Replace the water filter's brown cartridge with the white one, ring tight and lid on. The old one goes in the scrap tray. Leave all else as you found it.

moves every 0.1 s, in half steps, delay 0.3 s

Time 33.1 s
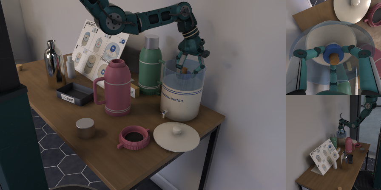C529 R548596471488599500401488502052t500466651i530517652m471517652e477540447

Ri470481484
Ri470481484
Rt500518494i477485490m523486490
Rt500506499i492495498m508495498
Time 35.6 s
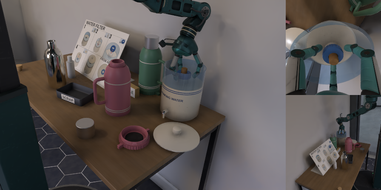C529 R548596471510599506584488553068t500457653i537521652m463521652e498515455

R500502500503618500500
R500500500503618500500
R501500501501618499500
R500502500500618500500
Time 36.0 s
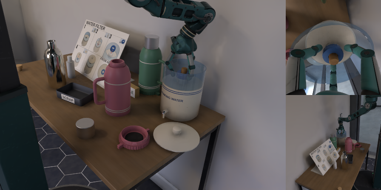C529 R548596471512599496595488471068t500457653i537521652m463521652e498518450

R500500500500618500500
R500500500501620499500
R500500500501620499500
R500500500500618500500
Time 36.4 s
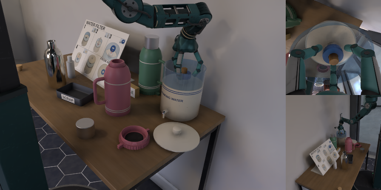C529 R548596471504599488541488409068t500457653i537521652m463521652e490529444

R500500500500618500500
R500500500499614499500
R500500500500594497500
R501500501500568497500
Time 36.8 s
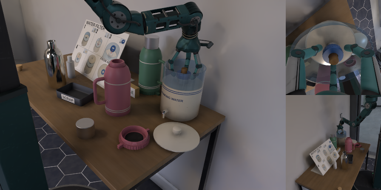C529 R548596471494599489458488410068t500457653i537521652m463521652e482538442

R500502500500536500500
R500500500500512500500
hold
hold
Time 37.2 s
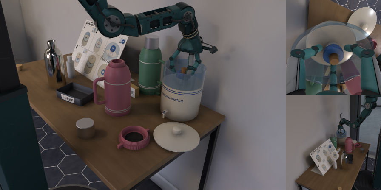C529 R548596471490599494414488451068t500457653i537521652m463521652e477541443

Rt500503500i498499500m502499500
Rt500509500i493496500m507496500
R499500501500498500500t500503499i497498499m503498499
R500500500500494500500t500512497i485491496m515491496
R500500500500482500500t500501500i498499500m503498500
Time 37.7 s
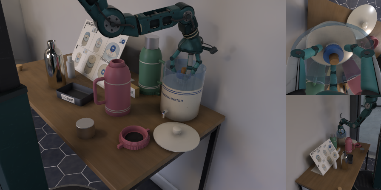C529 R548596471490599495413488453068t500458653i536521652m464521652e477541444

R500500500500464500500t500502500i498499500m503499500
R499500501499430501500t500513497i485491495m516491495
R497500500499400501500t500524491i472484487m529483486
R499500499500384500500t500528488i466481482m533481482
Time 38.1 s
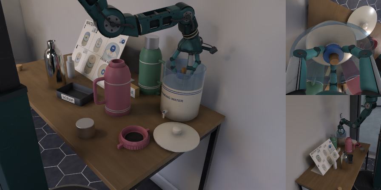C529 R548596471490599494416488448055t500464652i531518652m469518652e477541443

R499500499501380501500i468481483m532482483
R499500499501380501500t500526490i469482484m530482484
R499498499500380500500t500525490i470483484
R499498499500378500500i470483485m530483485
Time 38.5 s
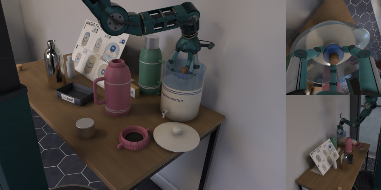C529 R548596471496599488464488408052t500465652i530517652m471517652e481538442

R500498497499378501500
R500498497499380501500
R501498499499380501500
R501498499499380501500t500524490i471483485m529483485
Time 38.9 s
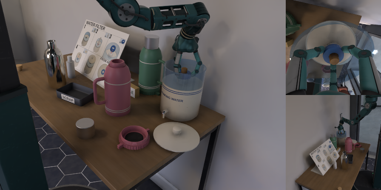C529 R548596471506599490547488413052t500465652i530517652m471517652e489531444

R501498499500380500500
R501498499500380500500t500524491
R501498499499380499500
R501498499499380499500
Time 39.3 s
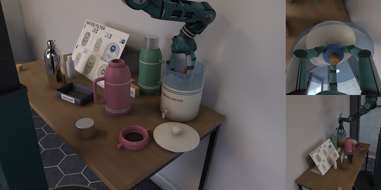C529 R548596471511599498597488480052t500465652i530517652m471517652e498518449

R501498499499380499500
R503498500499380499500
R503498500500380500500
R503500500500380500500
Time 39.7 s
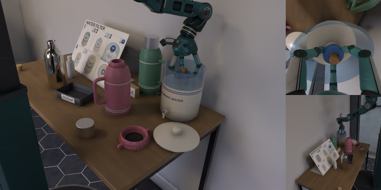C529 R548596471509599508578488561052t500465652i530517652m471517652e498516454

R501500501499380499500
R501498501500380497500
R501498501501380499500
R501500501500380500500
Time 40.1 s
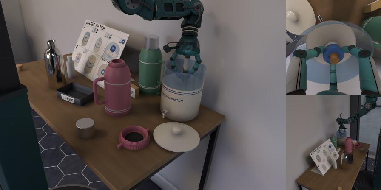C529 R548596471500599512504488599052t500465652i530517652m471517652e490526454

R501500501500380500500
R499498501500380500500
R500498500501384499500
R500500500501406499500
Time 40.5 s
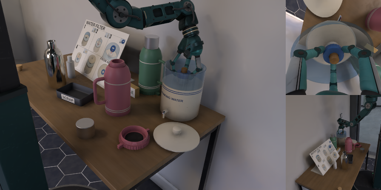C529 R548595471491599508427488567052t500465652i530517652m471517652e481536451

R500498500501432499500
R500498500500464500500
R501500499500486500500
hold
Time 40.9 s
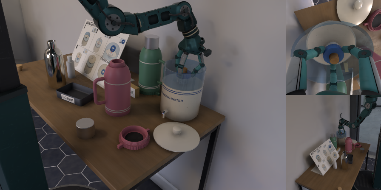C529 R548595471488599499401488495052t500465652i530517652m471517652e476541446

hold
Rt500518494i478486490m523487490
R500500500500502503500t500506499i492495498m508495498
Rt500499500i501500500m499500500
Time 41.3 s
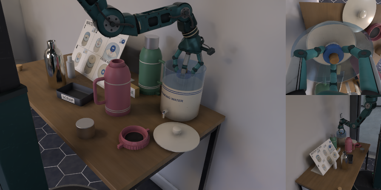C529 R548595471489599497403489478052t500465652i530517652m471517652e476541445

R500500500500508500500t500499500
R500500500500526500500t500498500i501501500m499501500
R500500500500548500500t500498500i501501500m499501500
R500500500500568500500t500495500i504502500m496502500
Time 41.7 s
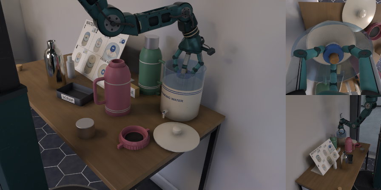C529 R548595471488599497403488479056t500464652i531518652m469518652e476541445

R500500500499582499500i505503500m495503500
R499500499497588494500m496502500
R497500500494588491500
R497500500493588490500
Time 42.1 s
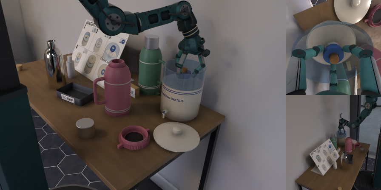C529 R548595471489599502402488517062t500460652i533519652m466519652e477540447

R500498503492586491500
R499500501492576494500
R500500503493560496500
R500500500494536497500
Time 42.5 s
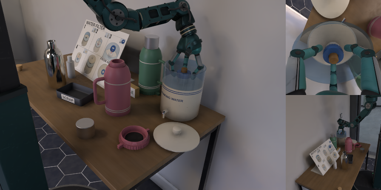C529 R548595471497600504431495573068t500458652i537521652m464521652e478537451

hold
hold
hold
Rt500502500i498499500m502499500
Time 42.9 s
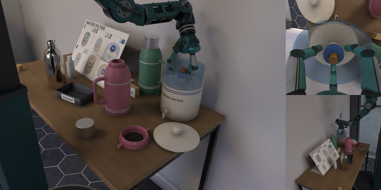C529 R548595471500600500462501593068t500458652i537521652m464521652e483532456

R501502501501498501500t500508500i493496500m507496500
Rt500505500i496498500m504498500
R500500500500494500500t500507499i491495498m510494498
R499498499500482500500t500499500i499500500m501499500
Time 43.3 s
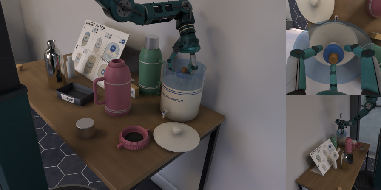C529 R548595471500600500462500592066t500459652i536521652m464521652e483531456

R499498499500466500500t500501500
R500498500500440500500t500512497i486492496m514492496
R500496500500418500500t500523492i473484488m527484487
R499494499500408500500t500529488i466480482m534480481
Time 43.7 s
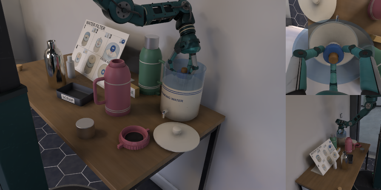C529 R548595471500600500453500588056t500463652i532518652m469518652e482532456

R499494499501406499500m533481482
R500492500501404499500t500527489i469482484
R500492500501408499500t500526489m532482483
R500492500501420499500i470482484
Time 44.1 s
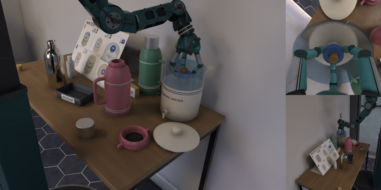C529 R548595471499600499412499548052t500466652i530517652m470517652e475540451

R500492500501436499500t500525490m531482484
R499498499500464500500
R500502497500488500500
hold
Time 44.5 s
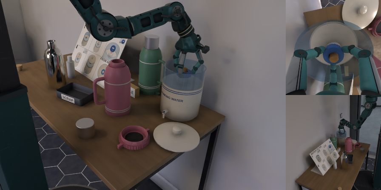C529 R548594471500600500401500489052t500466652i530517652m471517652e470544444

hold
R499482501500508500500
R497460500500516500500
R497430497500526500500
